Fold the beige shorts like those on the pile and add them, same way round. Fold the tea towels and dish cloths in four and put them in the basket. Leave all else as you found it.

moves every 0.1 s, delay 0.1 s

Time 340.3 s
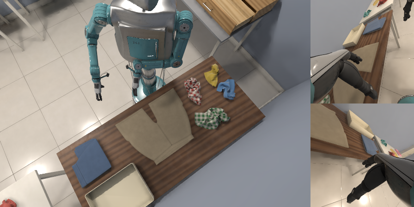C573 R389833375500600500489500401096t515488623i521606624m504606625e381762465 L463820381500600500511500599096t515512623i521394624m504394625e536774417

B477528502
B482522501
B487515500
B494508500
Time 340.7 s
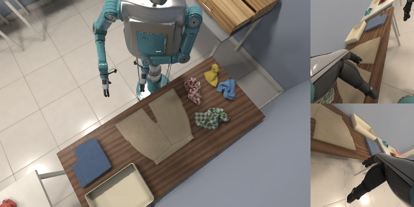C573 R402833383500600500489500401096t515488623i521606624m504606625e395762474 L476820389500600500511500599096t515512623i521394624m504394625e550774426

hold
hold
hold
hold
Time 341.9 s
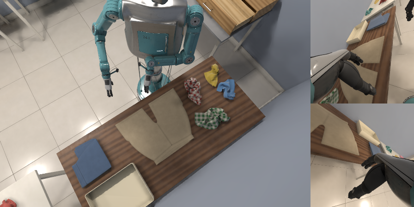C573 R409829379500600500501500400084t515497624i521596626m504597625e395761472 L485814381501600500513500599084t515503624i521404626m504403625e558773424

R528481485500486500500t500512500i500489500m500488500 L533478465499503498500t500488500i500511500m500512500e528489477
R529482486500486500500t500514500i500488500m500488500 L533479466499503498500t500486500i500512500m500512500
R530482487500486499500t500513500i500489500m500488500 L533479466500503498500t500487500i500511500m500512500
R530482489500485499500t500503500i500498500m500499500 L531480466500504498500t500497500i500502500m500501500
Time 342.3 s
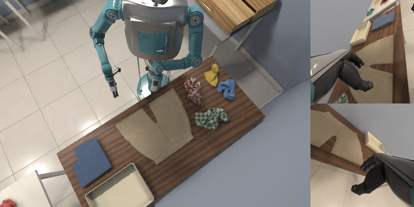C573 R421821373500600500521500402055t515512624i521581625m504582625e392760464 L499805366504600499518501598055t515488624i521419625m504418625e570769415

R530482490500485500500t501515498i500491499m500495499 L530481467t501485498i500509499m500505499
R531482491500486500500t500501500i500496500m500496500 L530481468500503499500t500499500i500504500m500504500
R532482492500486499500t500502500m500495500 L530482469500504498500t500498500m500505500
R532482494500486499500t500504500i500496500m500498500 L529483469499504498500t500496500i500504500m500502500
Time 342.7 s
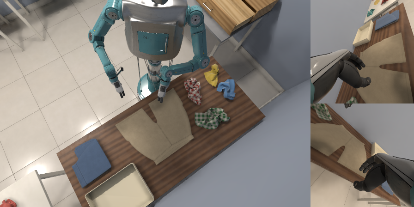C573 R434814369500600500542500409039t516521624i521574625m504576625e391760455 L512797352506600498523500597039t516479624i521426625m504424625e579763408

R532482495500486500500t501519496i500488497m500495498 L528484469499503498500t501481496i500512497m500505498e520482486
R533482496500486500500t500499500i500501500m500499500 L527485470500503499500t500501500i500499500m500501500
R533482496501485500500 L527486471500503499500
R532483497501485500500 L527487472500503498500
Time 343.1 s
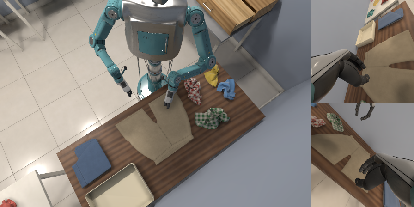C573 R448806367500600500560500420028t516528623i521569624m504573624e393761447 L524790339508600498528500596028t516472623i521431624m504427624e588756403

R532483499500485499500 L525487473499503498500
R534483501500484499500 L524488474499504498500
R535483502500483500500 L524489475499505498500
R536483503500483500500 L524489474499505498500
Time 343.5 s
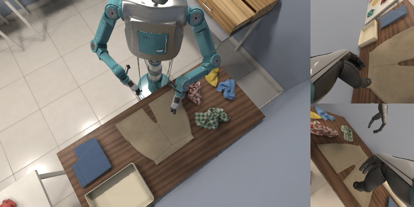C573 R462799367500600500577500436040t515520624i521574625m504574625e397761437 L535785328511599496533500594040t515480624i521426625m504426625e593750399

R537483504500483500500 L524490474499505498500
R538483506501482500500 L523490475499505498500
R540484507501482499500 L522489476498504498500
R541484508500483499500 L522490476498504499500
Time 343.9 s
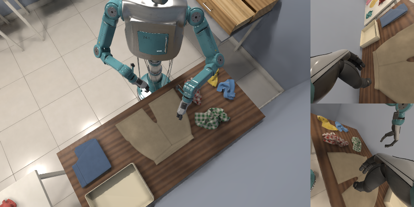C573 R478792369499600500591501458040t515519624i521574625m504574625e404761426 L545780317514599494540500592040t515480624i521426625m504426625e596744396

R543483510500483500500 L521491477499505499500
R544483512500482500500 L521491477499505498500
R545484513500482500500 L521492478499505498500
R545484514500483500500 L520493478499505498500
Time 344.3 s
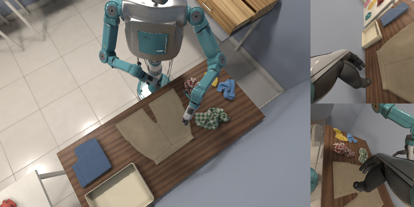C573 R496785373500600500598500482040t515519624i521574625m504574625e415759415 L554776307515598492547500588040t515480624i521426625m504426625e597739393

R546484515500483499500 L519493479499505498500
R547484516501482499500 L518493480498505498500
R548484518501482500500 L518493480498505498500
R549484520500482500500e539480479 L517495480499505498500
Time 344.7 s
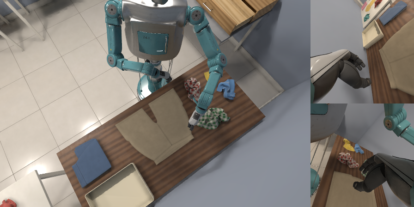C573 R516778380500600500600500508040t515519624i521574625m504574625e431756406 L562774298518598489553500585040t515480624i521426625m504426625e596735389

R548485520500483499500e533471476 L516496482499504498500
R539487516500487499500e526471479 L513497486499503498500
R528491512500491499500e520477486 L509497490499503499500
R515495507500495499500e511488493 L504499495
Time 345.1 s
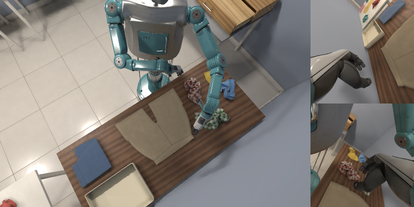C573 R534772388500600500595500530040t515519624i521574625m504574625e446745397 L569772291519597487558500582040t515480624i521426625m504426625e593731385

hold
hold
R499500499500500500500 L500500500
hold
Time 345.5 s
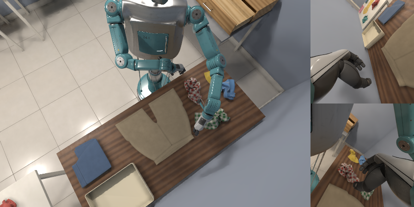C573 R537772389500600500594500533040t515519624i521574625m504574625e448742395 L569772290519597486559500581040t515480624i521426625m504426625e592730384

R500501500
R500502500 L500502500
R500506500e500507500 L500506500e500506500
R500510500e500512500 L500510500e499512500
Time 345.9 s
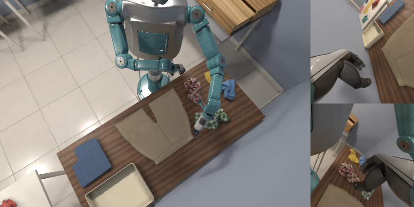C573 R537772389500600500594500533040t515519624i521574625m504574625e448742395 L569772290519597486559500581040t515480624i521426625m504426625e592730384

R500514500e500516500 L500514500e499517500
R500516499e500518500 L500517499e499520500
R500521500e500522500 L500521500e499523500
R500524500e500524500 L500524500e499525500
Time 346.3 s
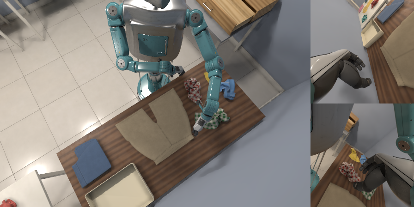C573 R536779388500600500594500533040t515519624i521574625m504574625e449748395 L569779290519597486559500581040t515480624i521426625m504426625e592737384

R500526500e500525500 L499526500e499526500
R500525500e499524499 L500525500e499525500
R500522500e500522499 L500522500e500524499
R500520500e500522499 L500521500e500522499
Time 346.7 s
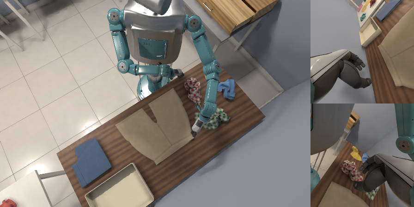C573 R537790389500600500594500533040t515519624i521574625m504574625e448759395 L569789290519597486559500581040t515480624i521426625m504426625e592748384

R500520500e500522499 L500521500e500522499
R500520500e500521498 L500520499e501522499
R500521500e500522498 L500521500e501523499
R500520500e500522498 L500521500e501523499
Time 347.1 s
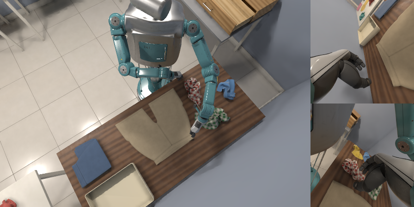C573 R537798389500600500594500533040t515519624i521574625m504574625e448768395 L569798290519597486559500581040t515480624i521426625m504426625e592757384

R500519500e500522498 L500520500e501522499
R500519499e500521497 L500519500e502522499
R500522500e500522497 L500521500e501523499
R500522500501500500500e500523498 L500522500e501523499
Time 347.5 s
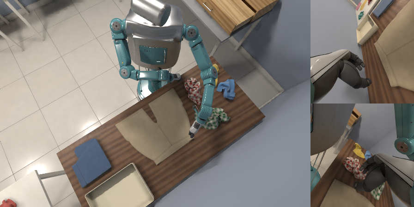C573 R537807388500600500594500533040t515519624i521574625m504574625e448777394 L569807290519597486559500581040t515480624i521426625m504426625e592767384

R500521500e500523498 L500522500e501523499
R500520500e500522497 L501520500e502522499
R500519500e500522497 L501520500e502522499
R500519500e500522497 L500520500e502522498
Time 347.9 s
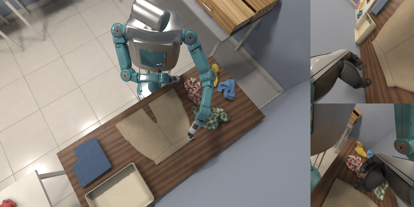C573 R537815388500600501594500533040t515519624i521574625m504574625e448786393 L569815290519597486559500581040t515480624i521426625m504426625e593777384

R500521500e500523497 L499522500e501523498
R500522500e499523497 L500521500e502523498
R500520500e500522496 L500520500e502523498
R500520500e500522496 L500520500e502523498
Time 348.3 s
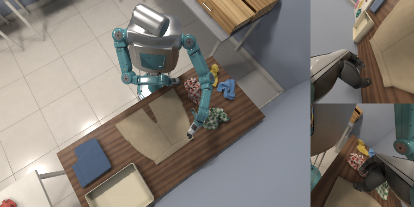C573 R537824389500600501594500533040t515519624i521574625m504574625e448796392 L569825290519597486559500581040t515480624i521426625m504426625e594786383

R500521500e500523497 L500521500e502523498
R500521500e500523497 L500521500e502523498
R500521500e500523496 L500521500e502523498
R500520500e500523495 L500520500e503523498
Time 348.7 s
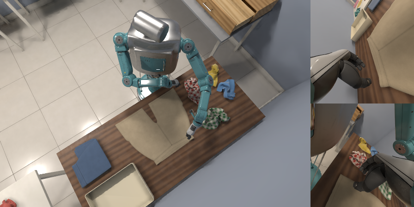C573 R536832388500600501594500533040t515519624i521574625m504574625e448806391 L569832290519597486559500581040t515480624i521426625m504426625e595796383

R500520500e500523495 L500520500e503523498
R500521500e500523496 L500521500e502524498
R500520500e500523496 L500520500e502523498
R500520500e500523495 L500520500e503523498
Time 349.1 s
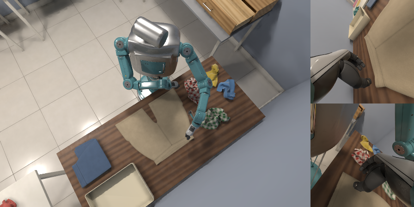C573 R536842388500600501594500533040t515519624i521574625m504574625e448815389 L569842290519597486559500581040t515480624i521426625m504426625e596806382

R501520500e500523495 L500519500e504523498
R500518500e501522494 L501518500e504523498
R500514500e501520493 L500514500e504521497
R500510500e501515495 L500510500e503515498
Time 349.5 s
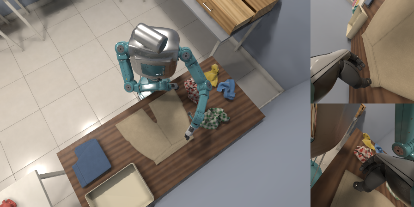C573 R536850388500600501594500533040t515519624i521574625m504574625e448825386 L569850290519597486559500581040t515480624i521426625m504426625e598816381

R500506501499500500500e500508497 L500505500e501509499
hold
L500501501
hold
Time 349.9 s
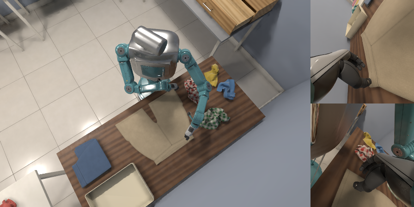C573 R537852389500600500594500533040t515519624i521574625m504574625e449829385 L569852290519597486559500581040t515480624i521426625m504426625e599820381

hold
hold
R501506500500499500500 L501506499501501500500
R501511501500497500500e497498498 L502511498501502501500
R502516501500496500500e495495495 L503516497502503503500
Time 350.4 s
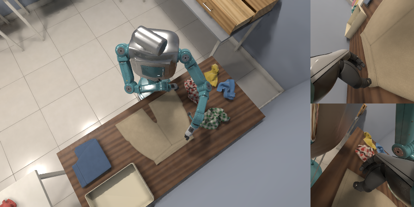C573 R537853389500600500594500534040t515519624i521574625m504574625e449829385 L570853290519597487559500580040t515480624i521426625m504426625e598820381

R502519501500495500500e495493493 L504519497503504503500
R502521501501495500500e496493494 L504521496503505503500
R501520501501495500500e497493495 L504520496502505503500
R501516501500496500500e499495496 L503516497502503503500
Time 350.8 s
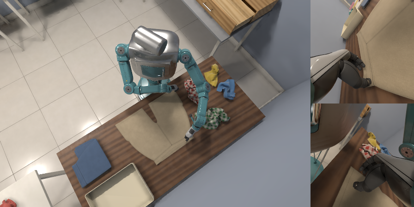C573 R538861389500600500591500540040t515519624i521574625m504574625e447826383 L571861289514598489564499577040t515480624i521426625m504426625e597821380

R501512501500497500500e499497497 L502512499502502502500
Re500498499 L501507499
R500502500500499499500
hold
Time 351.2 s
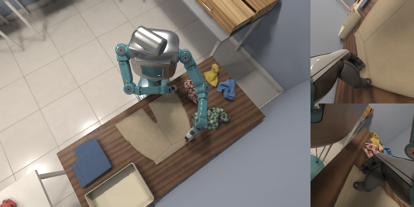C573 R538865389500600500590500544040t515519624i521574625m504574625e447825381 L572865288511599491566499575040t515480624i521426625m504426625e595822379

R500501500500500500500
hold
R500501500 L500501500
R500502500 L500502500
L500504500
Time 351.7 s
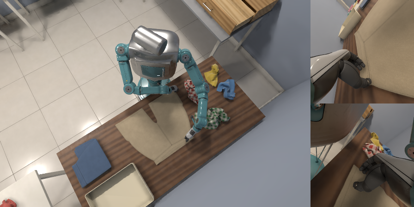C573 R538865389500600500590500544040t515519624i521574625m504574625e447825382 L572865288511599491566499575040t515480624i521426625m504426625e595822379

R500502500 L500504500
R500503500 L500504500
R500503500 L500503500
R500503500 L500503500
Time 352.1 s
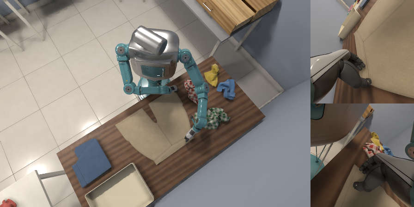C573 R538866389500600500590500544040t515519624i521574625m504574625e447825382 L572867288511599491566499575040t515480624i521426625m504426625e594822379

R500503500 L500504500
R500503500 L500504501
R500502500 L500504501
hold
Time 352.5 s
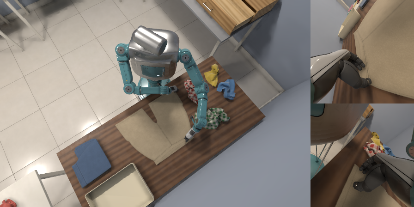C573 R538867390500600500590500544040t515519624i521574625m504574625e447826382 L572868288511599491566500575040t515481624i521426625m504426625e594822379

hold
hold
R500501499
R500502499
R500503500 L500504500
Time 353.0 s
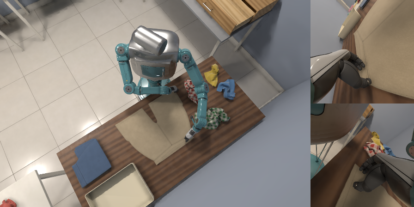C573 R538868390500600500590500544040t515519624i521574625m504574625e447826382 L572868288511599490566500575040t515481624i521426625m504426625e594823379

R500503500
R500503500
hold
Li501499500
Rt500500501m500501501
hold
Li501499501
Rt500503500i500498500m500498500 Lt500498500i500501501m500502500
R499503499t500506500i500495500m500495500 Lt500496500i500504500m500505500
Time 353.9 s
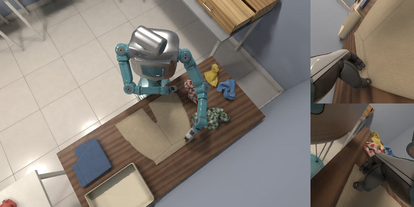C573 R538868390500600500590500544040t515519625i521574625m504574625e447826382 L572868288511599490566500575040t515481624i521426625m504426625e594823379

R498503499m500495500 L499504500i500505500
R498503499t500506500i500495500m500495500 Lt500496500i500505500m500505500
R498503499t500506499i500495500m500495500 L499504500t500496500i500505500m500505500
R498502499t500507499i500495500m500495500 L499505500i500505500m500505500
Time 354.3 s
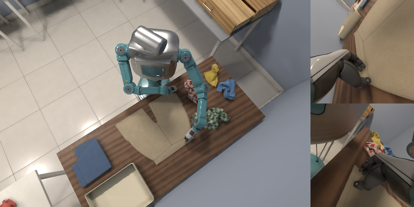C573 R537868389500600500590500544032t515522625i521569625m504569625e446826382 L571868287511599490566500575032t516477624i521429625m504431625e594822379

R498502499i500495500m500495500 L499505499t499496500i500506500m500505500
R499503499t500505500i500495500m500495500 Lt499496500m500505500
R499503499t500504500i500495500m500495500 L500504500i500506500m500505500
R498503499t500505500i500495500m500495500 L500504500t500496500i500506500m500505500
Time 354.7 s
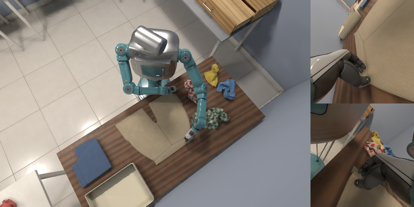C573 R537868389500600500590500544022t515527624i521563625m504563625e446826382 L571868287511599490566501575024t515474624i521433626m504437625e593822378

R498503499t500506500i500495500m500495500 L500505499t500495500i500507500m500505500
R498503499t500506500i500494500m500495500 L500505500t500495500i501508499m500505500
R498503499t500506500i500494500m500495500 L500505500t500495500i501508499m500505500
R498503499t500507500i500494500m500494500 Lt500495500i500502499m500505500
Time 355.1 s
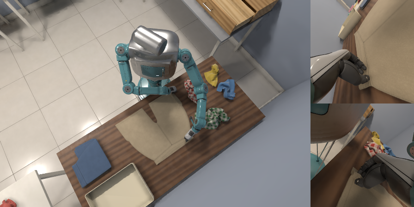C573 R536868389500600500590500544013t515530625i521558626m504558626e445826382 L570868286511599490566501575014t515469624i521438626m504443625e593822378

R498503499t500503499i500493499m500494499 L500504500t500495500m500505500
R498503499i500492498m500494499 L500504500t500494500m500505500
Ri500492498m500494499 L500504499t500494500m500506500
R499503499m500495500 Lt500493499m500506499
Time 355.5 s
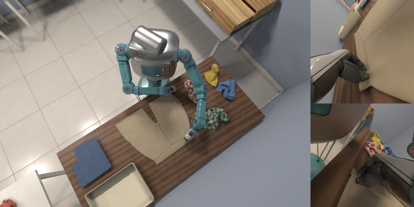C573 R535868388500600500590500544005t515532625i521552626m504552625e444826382 L570868286511599490566500575007t515466625i521441625m504448626e592822377

Rt501511498i499495498m500498499 Lt500491499
Rt503526491i498486493m501494495 Lt500493499m500503498
Rt505539483i497478488m501489493 Lt502482493i500508497m501507496
Rt506540480i497476487m501487493 Lt504468485i499517493m501512493
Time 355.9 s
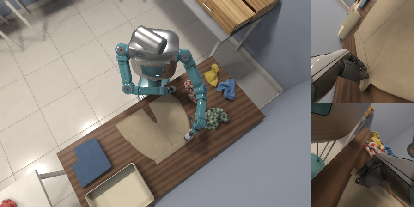C573 R535868388500600500590500544001t514533625i522549625m504550625e444826382 L569868286511599491566500575002t514463626i521441625m504450626e592822377

Lt506460478i499523489m501515491
Lt506467481
Ri497476487m500486492
Rt506540480i497475486 Lm501511494
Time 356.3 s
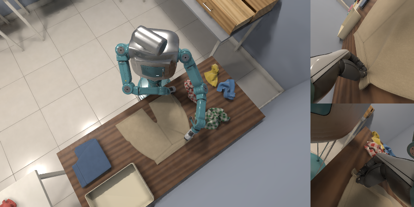C573 R535868388500600500590500544000t514535625i521548625m505551626e444826382 L569868286511599491566500575000t514455623i521444624m505455624e592822377

R499502500m501485492 L500502499500501500500
R499498499e498496497 L500499499
R498494498e497491493 L500496500500500500500t506468481
R498489498t507541479e497487490 L500491500
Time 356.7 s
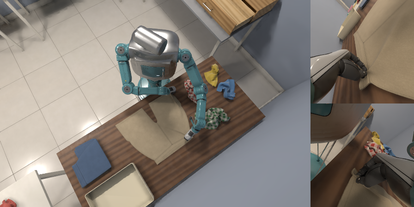C573 R535868388500600500590500544000t513534625i521548625m503550626e444825381 L569868286511599491567500574000t515454623i521444624m504457623e592822377

R497485498e496486490 L499488500
R497483498e496483490 L499486499
R497484497e496481490 L500487499
R497484497e497485492 L500487499
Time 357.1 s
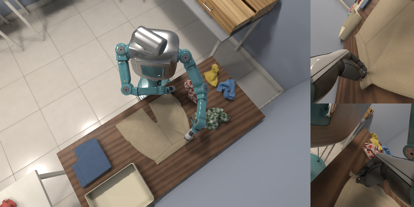C573 R534862387500600500590500544000t513534625i521548625m503550626e442819377 L569863286511599491567500575000t515454623i521444624m504457623e593821377

R497485498e497490494 L499488499
R497488498e497491495 L499490499
R498492499e498490495 L500493500
R499496500
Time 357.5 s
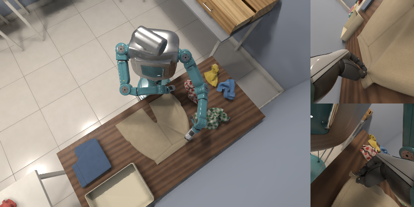C573 R533856386500600500590500544000t513534625i521548625m503550626e441814374 L569858286511599491567500575000t515454623i521444624m504457623e593819376

R500499500
Lt505474484
hold
Lm501502496
hold
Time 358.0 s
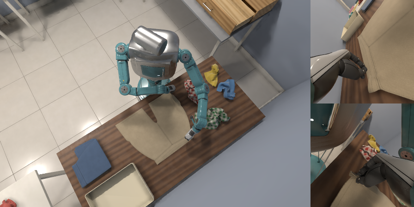C573 R532855386500600500590500544000t513534625i521548625m503550626e441812374 L569857286511599491567500575000t515448620i521444624m504459622e594819376

Li498521490
L500500501t505479486i499520491m501502498
L500500503502501502500t502497496i499506497m500492503
L501500506503503505500t500525503i501486501m499472506
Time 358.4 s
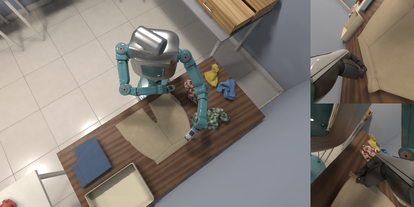C573 R532855386500600500590500544000t513534625i521548625m503550626e441812374 L569858286511599491567500574000t514446620i519442625m505459619e594819376

L502501508504504506500t499542504i503478501m498461507
L502501509505504507500i502477502m499465507
L502501507505504506500i501486501m500482501
L501500505503503504500t500509500i500495500
